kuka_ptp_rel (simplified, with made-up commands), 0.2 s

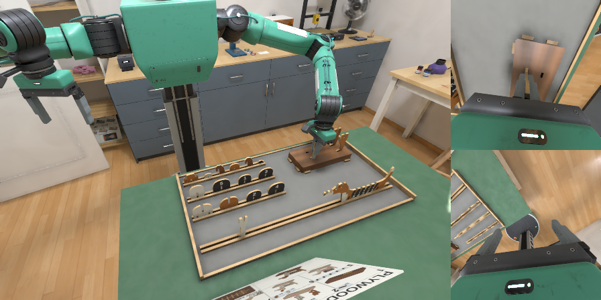R joints 99 74 -82 127 -78 102 -103, 427 -348 391, -1 0 -100, -39 -92 0, 110. L joints 36 71 -56 105 69 -76 -58, 484 453 83, 0 0 -100, -100 -1 0, 6. Torso joints 759. Base. Camera 1040 -106 687, -74 23 -64, 32 95 -3

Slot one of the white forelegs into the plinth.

L: PTP_REL {A1 0.02, A2 0.03, A3 0.01, A4 0.05, A5 0.01, A6 -0.04, A7 0.05}
L: GRIP(20.7)
